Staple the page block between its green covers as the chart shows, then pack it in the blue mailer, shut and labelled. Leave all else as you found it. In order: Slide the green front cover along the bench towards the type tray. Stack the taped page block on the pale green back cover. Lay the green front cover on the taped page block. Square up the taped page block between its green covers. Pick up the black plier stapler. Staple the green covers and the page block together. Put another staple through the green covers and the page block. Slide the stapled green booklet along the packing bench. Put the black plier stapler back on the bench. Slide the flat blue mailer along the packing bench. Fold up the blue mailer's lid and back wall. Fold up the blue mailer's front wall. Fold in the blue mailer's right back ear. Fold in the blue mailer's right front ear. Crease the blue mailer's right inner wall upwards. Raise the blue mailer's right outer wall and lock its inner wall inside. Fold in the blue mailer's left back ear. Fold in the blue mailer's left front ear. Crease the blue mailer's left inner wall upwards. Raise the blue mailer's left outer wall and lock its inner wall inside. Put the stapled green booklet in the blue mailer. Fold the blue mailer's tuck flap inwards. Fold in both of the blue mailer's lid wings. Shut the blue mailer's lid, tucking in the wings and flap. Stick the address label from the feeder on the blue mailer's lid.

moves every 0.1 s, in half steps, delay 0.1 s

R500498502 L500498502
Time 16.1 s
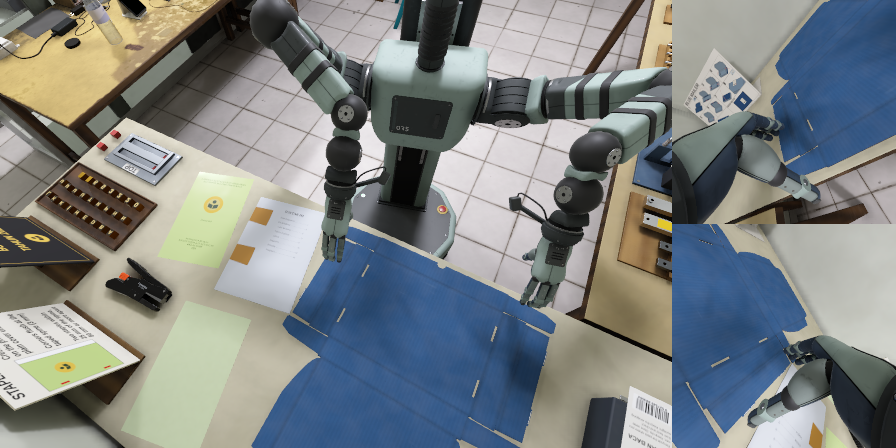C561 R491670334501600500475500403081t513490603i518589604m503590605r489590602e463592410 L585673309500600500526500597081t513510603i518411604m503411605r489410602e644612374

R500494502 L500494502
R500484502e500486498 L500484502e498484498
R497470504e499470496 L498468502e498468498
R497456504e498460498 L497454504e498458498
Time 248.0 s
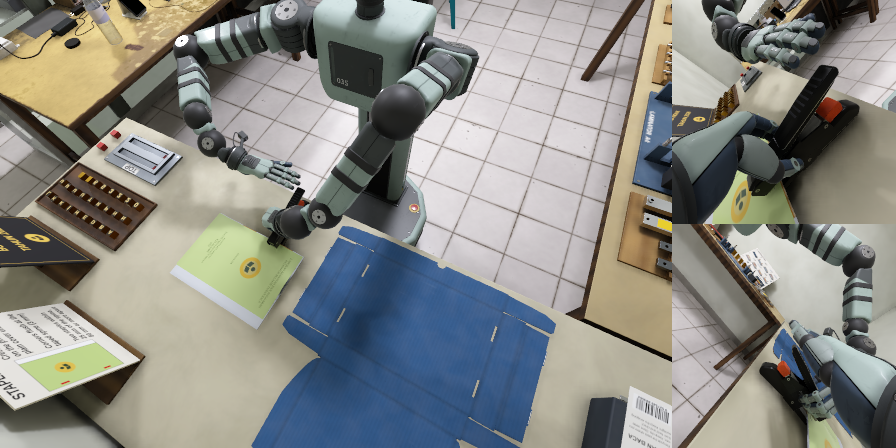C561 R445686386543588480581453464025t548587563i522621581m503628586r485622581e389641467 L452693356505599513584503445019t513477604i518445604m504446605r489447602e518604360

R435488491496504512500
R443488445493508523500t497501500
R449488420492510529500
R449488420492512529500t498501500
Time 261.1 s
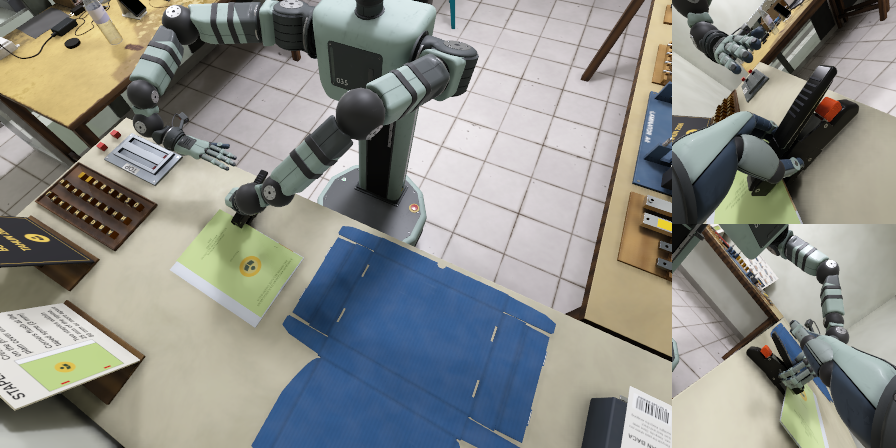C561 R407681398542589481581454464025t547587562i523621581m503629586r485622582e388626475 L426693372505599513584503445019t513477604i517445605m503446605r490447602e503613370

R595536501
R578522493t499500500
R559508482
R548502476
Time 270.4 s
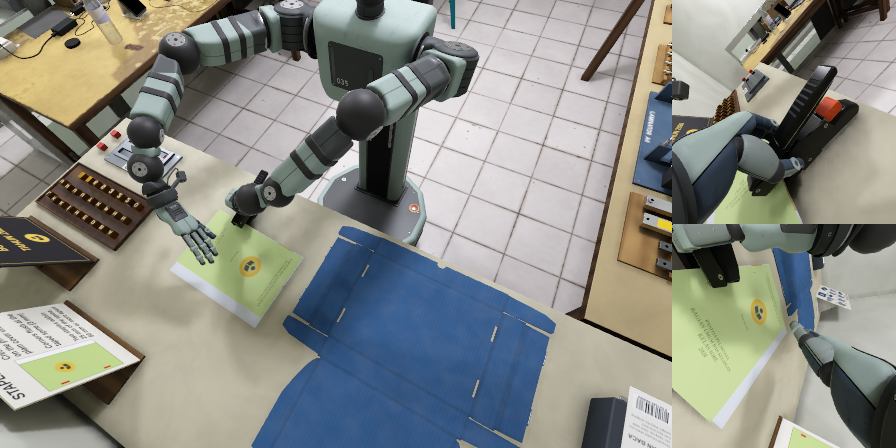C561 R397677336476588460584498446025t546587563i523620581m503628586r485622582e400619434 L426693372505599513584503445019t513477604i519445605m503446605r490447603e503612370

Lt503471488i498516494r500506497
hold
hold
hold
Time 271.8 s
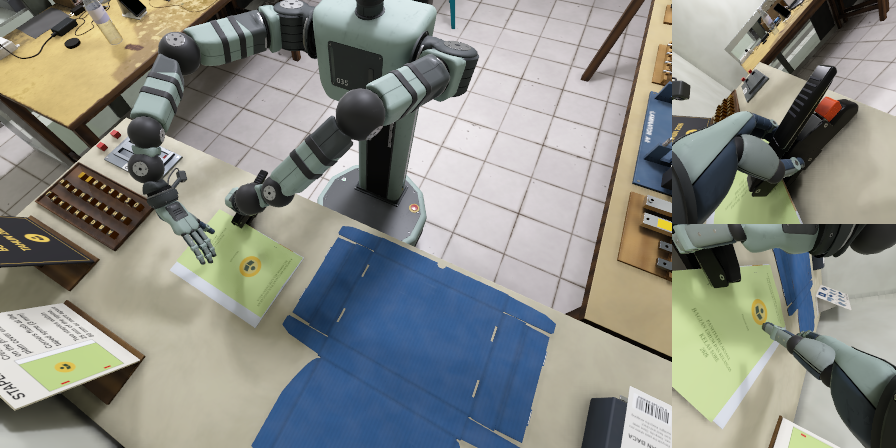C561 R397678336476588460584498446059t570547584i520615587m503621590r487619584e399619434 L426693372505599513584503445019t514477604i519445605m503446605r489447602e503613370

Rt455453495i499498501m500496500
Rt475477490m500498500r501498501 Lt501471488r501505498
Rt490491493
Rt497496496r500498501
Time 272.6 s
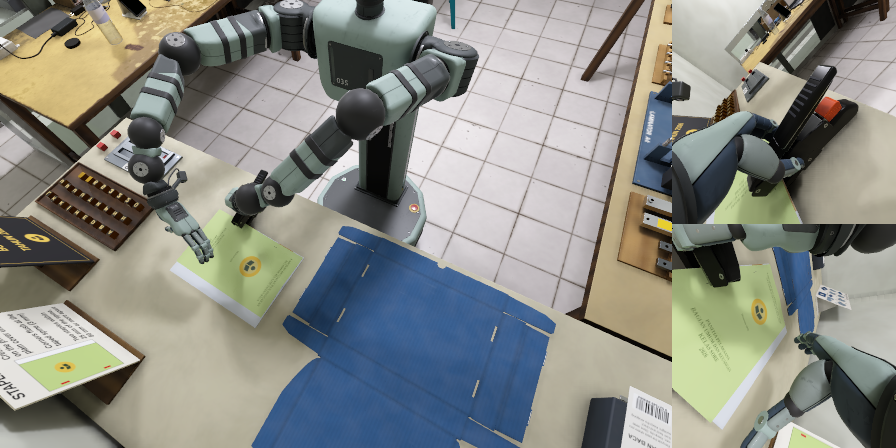C561 R398679336476588460584498446081t512469589i518610590m503611591r490611588e400620433 L426693372505599513584503445019t513477604i519445605m503446605r490447602e503613370

R536558443500502502500
R536558445
R536556446498502500500
R530552460498502500500
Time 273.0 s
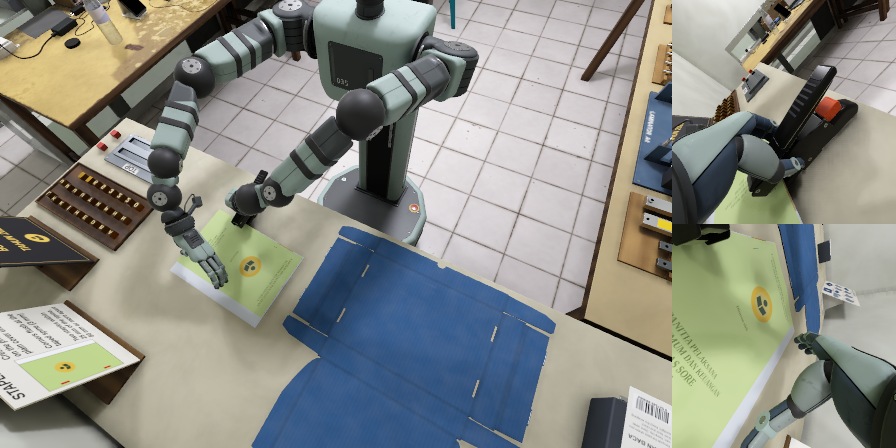C561 R404691324475588461583499445081t513469589i518610590m503611591r490611588e409628420 L426693372505599513584503445019t513477604i519445605m503446605r490447602e503613370

R517542482
R504524499
R501510504
hold
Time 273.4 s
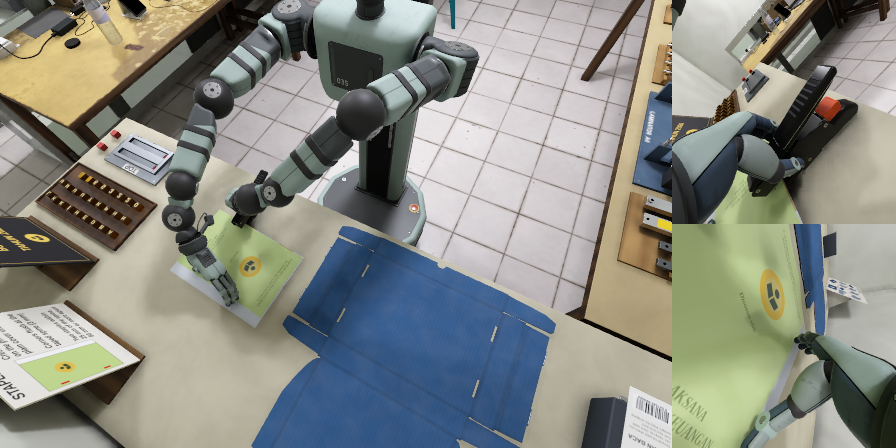C561 R408700318475588460583498444081t513469589i518610590m503611591r490611588e417636413 L426693372505599513584503445019t513477604i519445605m503446605r490447602e503613370

hold
hold
R503504505i501499501
R503508505i501498501
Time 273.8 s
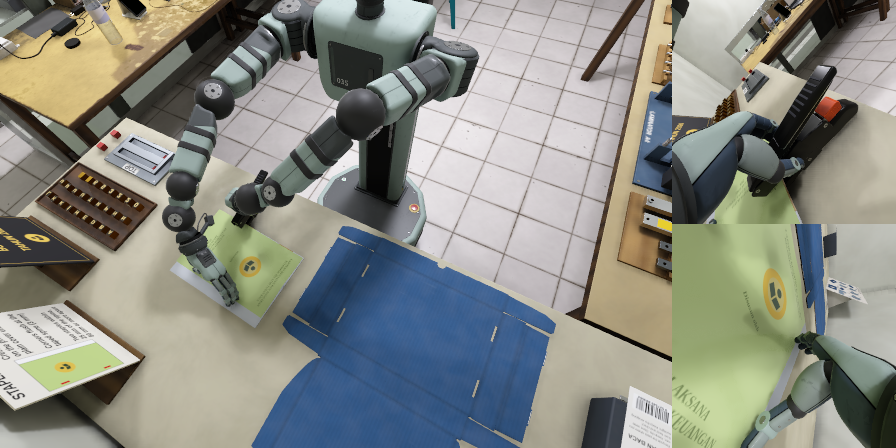C561 R408701318475588460583498444081t513469589i517611589m503611591r490611588e417636413 L426693372505599513584503445019t513477604i519445605m503446605r490447602e503613370

R503510505
hold
R501510504
Rt501500501i502498502
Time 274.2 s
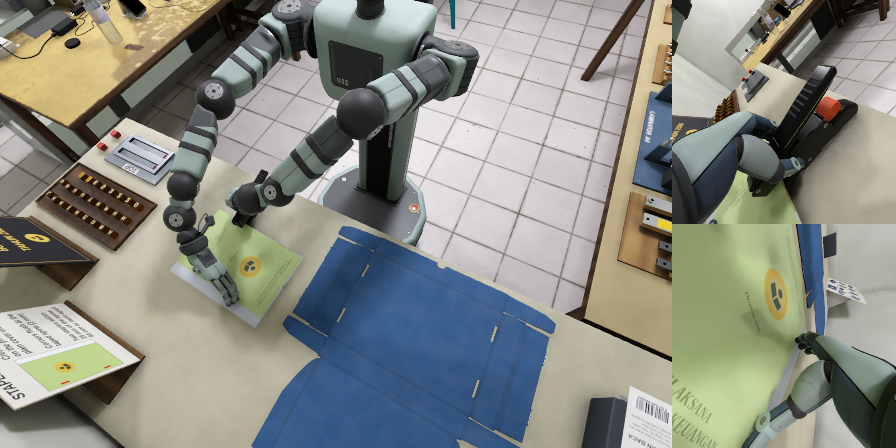C561 R408701318475588459583497444081t512469588i517611589m503611591r490611588e418637413 L426693372505599513584503445019t513477604i519445605m503446605r490447602e503613370

hold
hold
R501512504t502500501 L502496500
Ri502497503 L504494503
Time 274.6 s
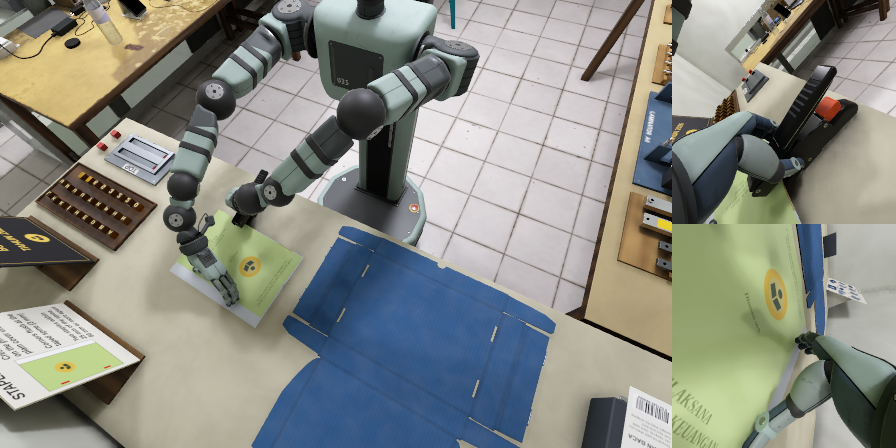C561 R408701318475588459583497444081t512469589i517611589m503611591r490611588e418637413 L426693372505599513584503445019t513477604i519445605m503446605r490447602e503613370

R501514504i503497503 L510494512
Rt503500501 L515496522
Rt503500500 L518498529
L520498531
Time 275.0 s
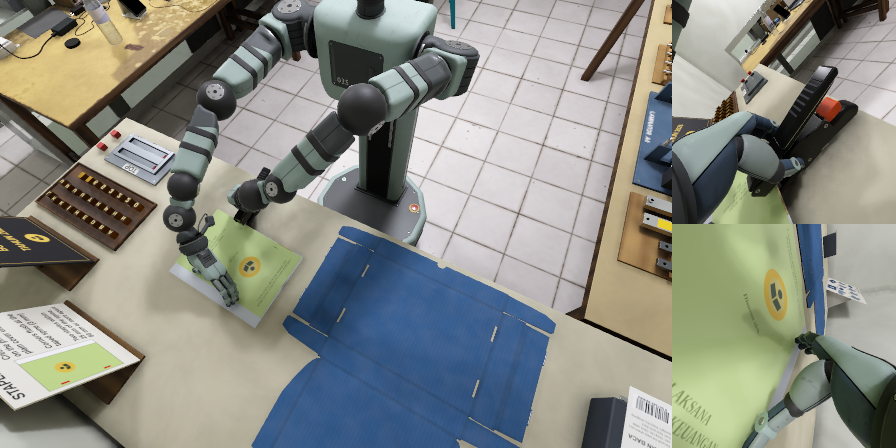C561 R408701318475588459583497444081t511468589i517611589m503611591r490611588e418637413 L428693374505599513584503445019t513477604i519445605m503446605r490447602e503610370

Rt502501500 L520498529
Rt504501500 L522494527
Ri503497503 L538478517
R503514505i504496503 L553460508t501471488r501504499
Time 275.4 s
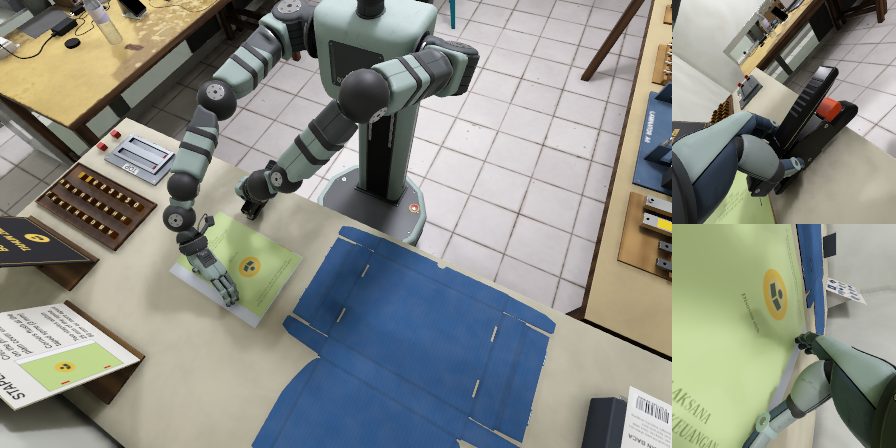C561 R408701318476588459583497444081t511469589i517611589m503611591r490611588e418637413 L432693381505599513584503445019t513477604i519445605m503446605r490447602e504604372

L563452501
Rt505500501 L564452501
L564452501
R503516507 L563454495
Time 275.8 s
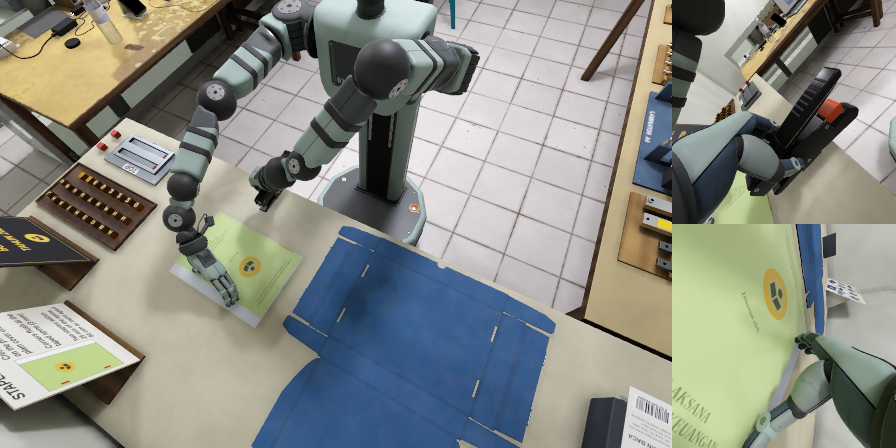C561 R408701318476588459583497444081t512469588i517611589m503611591r490611588e418637413 L445684382504599512584503446019t513477604i519445605m503446605r491447602e513591373

L567462469498500502500
L571474443496500501500
R503516505t506500500i504495503 L575480430493500503500
L575482428493500503500
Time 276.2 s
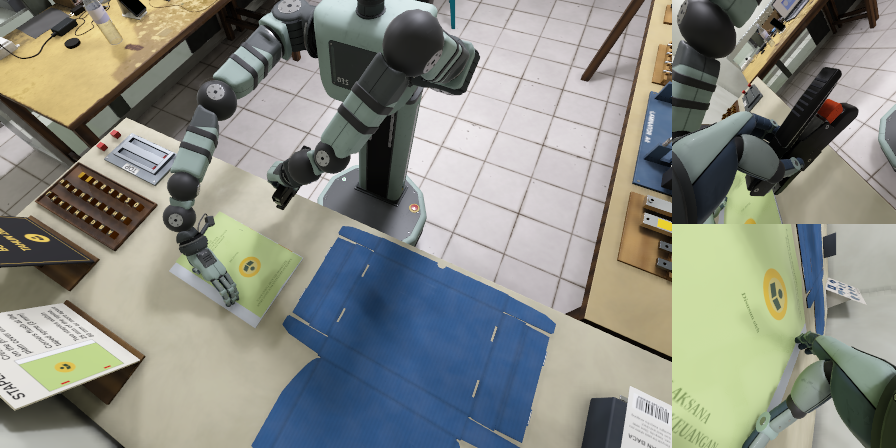C561 R408701318475588459583497444081t512469589i517611589m503611591r490611588e418637413 L461676374503599510584503446019t513477604i519445605m503446605r491447602e527580371

L575480430493500503500
Rt506501501i504495504 L568482435494500501500
L542488459496500501500
hold
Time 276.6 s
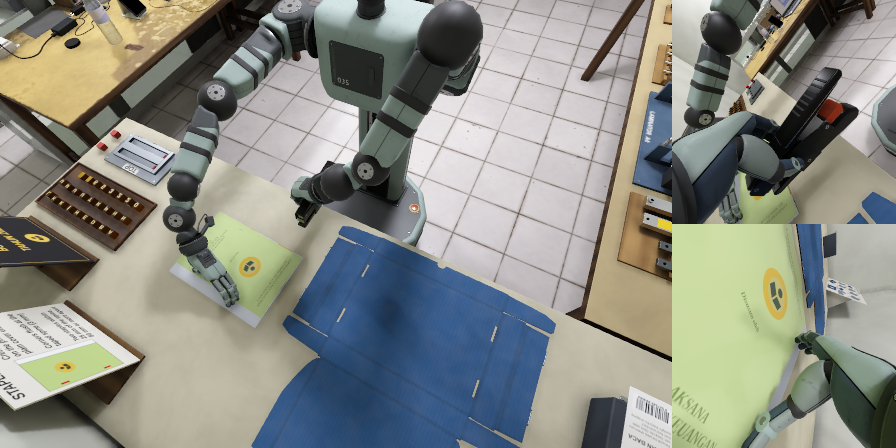C561 R408701317475588459583497444081t512469588i518610589m503611591r490611588e418637413 L474672360500600505584503446019t513477604i519445605m503446605r491447602e536578370

hold
hold
Ri504495505
Rt506501502
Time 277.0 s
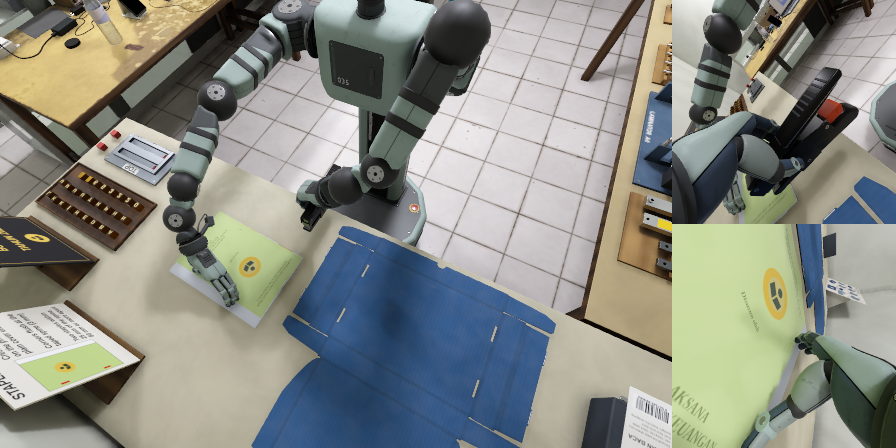C561 R408701317476588459583497444081t512469588i518610589m503611591r490611588e418637413 L476672359500600505584503446019t513477604i519445605m503446605r491447602e537578369

hold
L498498500
hold
Rt506501501i504494504
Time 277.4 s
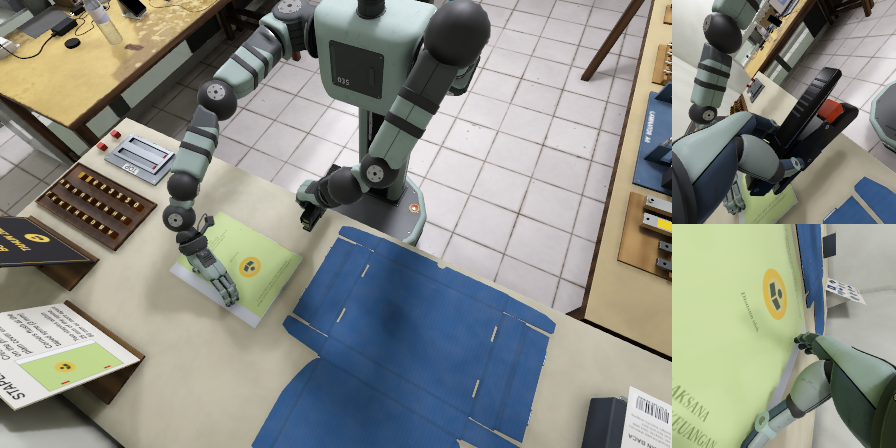C561 R408701318476588459583497444081t513469589i518611590m503611591r490611588e418637413 L476672359500600505584503446019t513477604i519445605m503446605r491447602e537578369

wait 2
R505518521i503494503
R507516549
R508514572504500501500
R509512580502498500500i505494504
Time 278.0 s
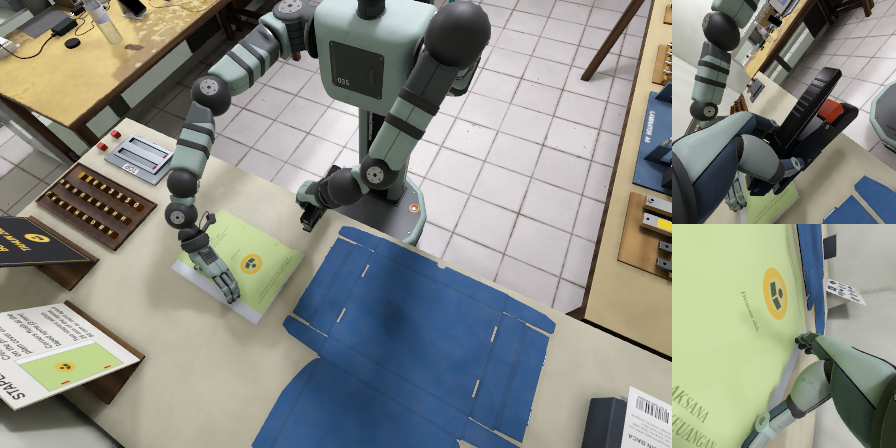C561 R409701321475588459583497444081t512469589i517610589m503611591r490611588e412635417 L476672358500600505584503446019t513477604i519445605m503446605r491447602e537578369

R509512578
R509514576502498500500
R509514576i504494505
R509514576504496501500
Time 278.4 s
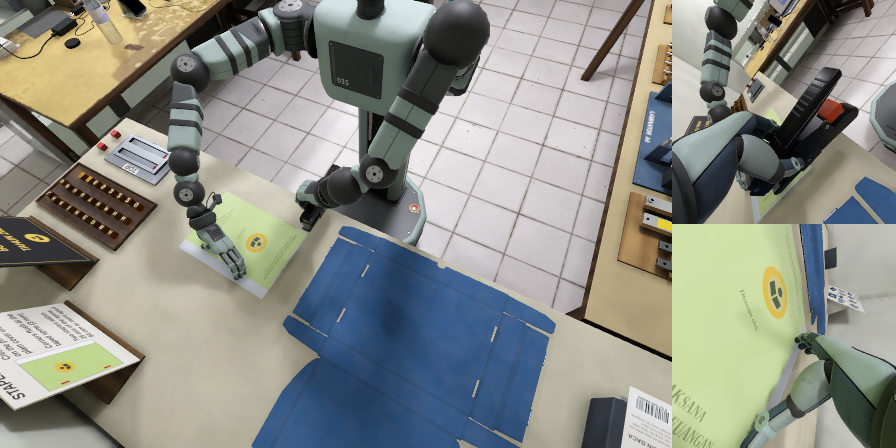C561 R410701336475588459583498445081t513469589i518610589m503611591r490611588e400630432 L476672358500600505584503446019t513477604i519445605m503446605r491447602e537578370

R507514578
R507514578i505493505
R507514578502498498500
R509514578502496500500
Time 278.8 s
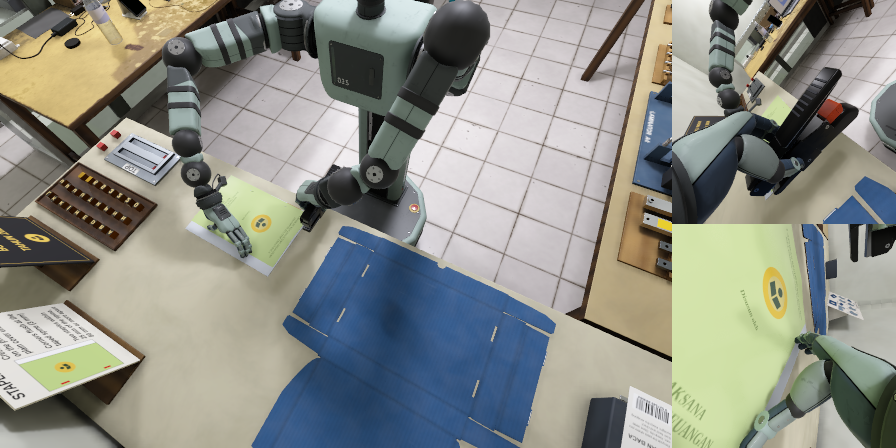C561 R412701350476588458584498446081t514469589i517610589m503611591r490611588e393628445 L476672358500600505584503446019t513477604i519445605m503446605r491447602e537578369

R509514576
R509514576504498501500t505501501
R505514561t504501501
R503514535504498501500
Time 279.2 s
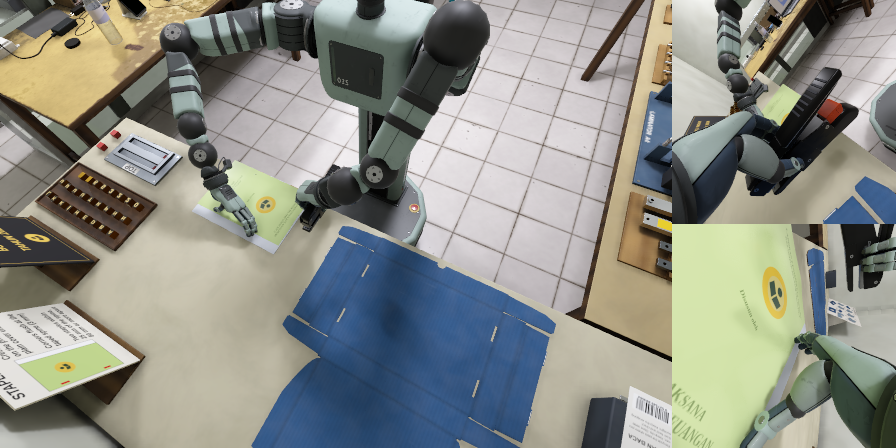C561 R414701365477588458585497448081t513469589i518610590m503611591r490611588e390627458 L476672358500600505584503446019t513477604i519445605m503446605r491447602e537578369

hold
hold
hold
R484484528 L467496520503500496500
